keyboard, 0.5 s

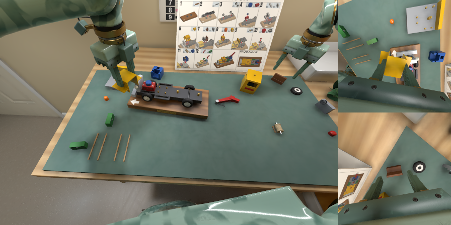R 482 366 468, 0 100 0, 69 0 -73, 66. L -134 288 334, 0 100 -1, 54 1 84, 43. Base. Head -10 55. Camera 436, 0 82 57, 100 0 0

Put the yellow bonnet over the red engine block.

L> d58 w31 q20 x10
